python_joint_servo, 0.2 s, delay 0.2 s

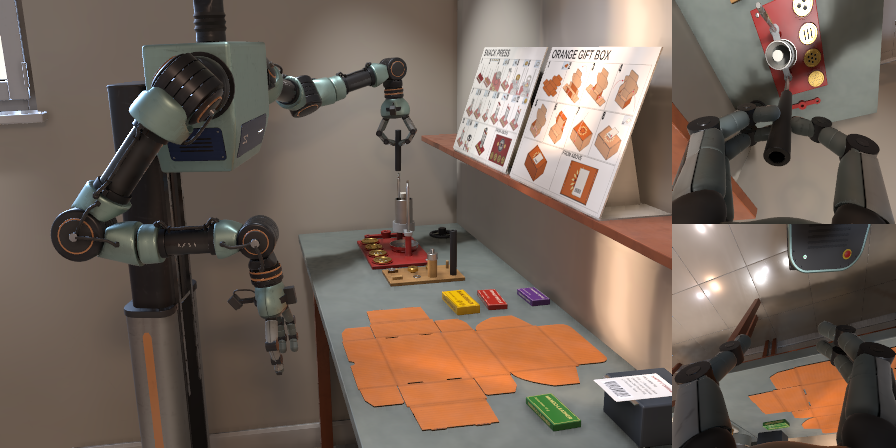R joints -45 7 137 4 -84 -85, 216 -249 81, 14 0 -99, 0 100 0, 74, tips 0 -46 145, 12 45 147, -12 45 147. L joints 26 73 58 64 -101 -37, 406 726 331, 6 -1 -100, -99 11 -6, 9, tips 0 14 129, 12 -12 130, -12 -13 131. Torso joints 889. Base. Camera 476 -1435 645, -12 96 -25, 99 12 -4
right.servo_j([-0.782, 0.120, 2.390, 0.076, -1.465, -1.481])
right.gripper.move(0.074)
right.move_thumb(0.000, -0.046, 0.145)
right.move_index(0.012, 0.045, 0.147)
right.move_middle(-0.012, 0.045, 0.147)
left.servo_j([0.460, 1.266, 1.020, 1.109, -1.765, -0.640])
left.gripper.move(0.009)
left.move_thumb(0.000, 0.014, 0.129)
left.move_index(0.012, -0.012, 0.130)
left.move_middle(-0.012, -0.013, 0.131)
torso.move(0.889)
base.move(0.000, 0.000, 0.000)

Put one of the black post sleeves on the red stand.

left.servo_j([0.466, 1.253, 1.008, 1.094, -1.759, -0.649])
left.gripper.move(0.000)
left.move_thumb(0.000, 0.010, 0.127)
left.move_index(0.012, -0.008, 0.128)
left.move_middle(-0.012, -0.007, 0.127)
